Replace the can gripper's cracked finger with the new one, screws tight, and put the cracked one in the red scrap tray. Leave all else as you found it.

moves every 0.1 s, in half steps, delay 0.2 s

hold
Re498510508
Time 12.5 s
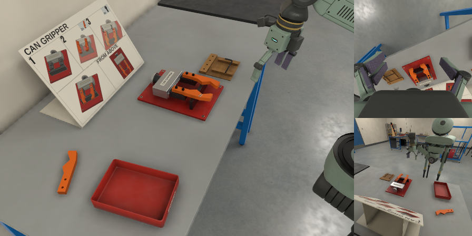C545 R563624420486599501424490435120e649603394

Re493522519
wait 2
Re497506505
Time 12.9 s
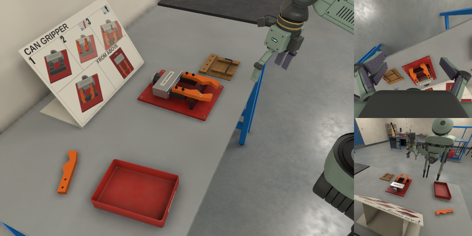C545 R563624420486599501424490435120e648606396

hold
hold
hold
hold
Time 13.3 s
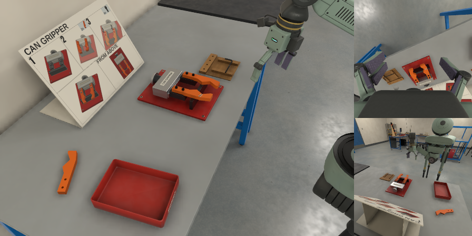C545 R563624420486599501424490435120e648606397

B508499500
B522497500
B538496500
B548495500
B552494500
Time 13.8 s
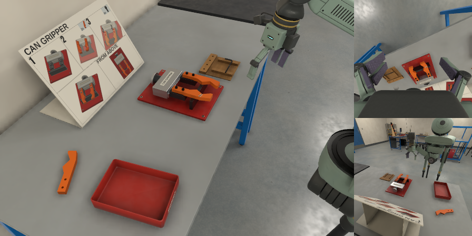C545 R557624426486599501424490435120e642606403

B548494500
B538496500
B522498500
hold
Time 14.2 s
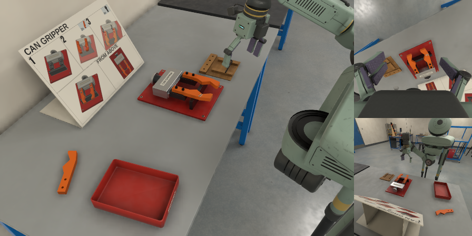C545 R542625441487599501424490435120e627606417

hold
hold
hold
hold
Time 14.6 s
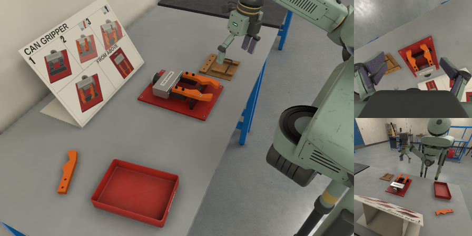C545 R541624441486599501424490435120e626606418

hold
R497500501498508499500
R493502501498518499493
R485506499496532500500e495478491
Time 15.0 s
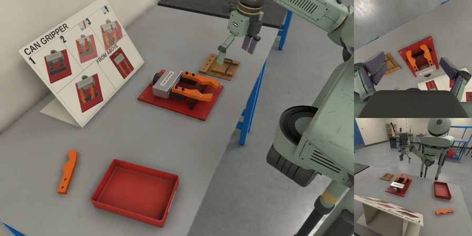C545 R541624441487599501422490438120e626606418

R479508501494548499485e491472491
R475508501492562498500e481484507
R471508501492570498489e476492517
R470510503492572498500e472498522
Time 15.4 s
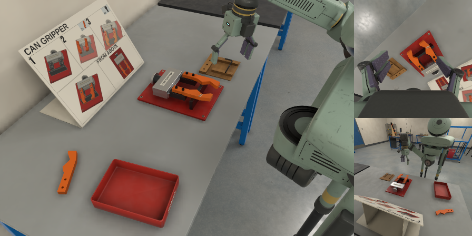C545 R537626442488599501406489466104e624602418

R470510503492574498488e472500522
R471510501492574498500e471504524
R471510501493574497487e472502522
R471510501493574497500e472498517
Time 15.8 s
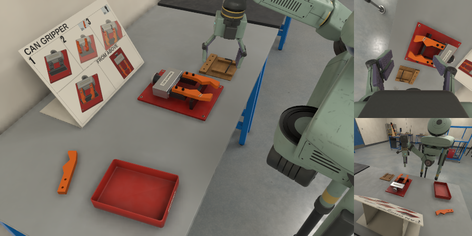C545 R530628442490600501404491527089e618602422

R468510502495574497487e471500519
R468510502495572497500e471502519
R470510503495574497488e471502519
R471510501495574497500e473500516
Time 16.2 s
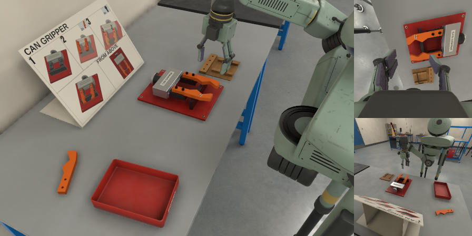C545 R524630442493600501428495569073e611601427

R469510500496574498488e472494511
R468510502496574498500e472496511
R470510503496574498488e470496512
R471510501496576498500e472490507
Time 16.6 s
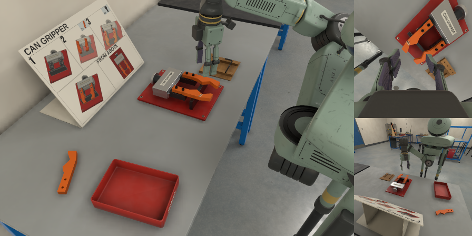C545 R517632443495600500474498597058e605601430

R471510501497576496488e471496510
R469510500497574496500e469494509
R468510502499574497488e470484503
R468510502499576497500e470494508
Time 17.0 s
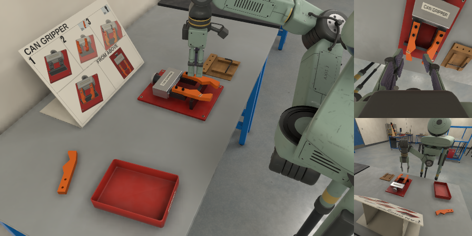C545 R511635443498600500529501596043e598599432

R471512501499574497490e470496508
R474530503499564497500e478504509
R479544501500552500500e483524516
R487546500500532500500e491532518
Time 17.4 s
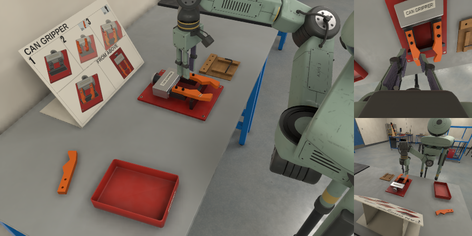C545 R504638444500600500573500568030e592598433

R496536500500512500500
R500518500
hold
hold
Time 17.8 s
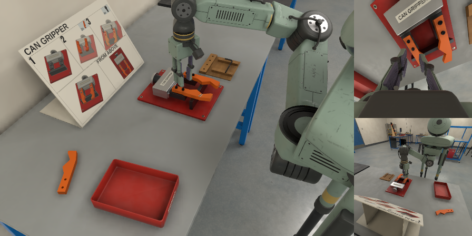C545 R503646444500600500582500557030e591603436

hold
R500514500500500500494
R500528500502500501488
R500536500
R500536500500500500489
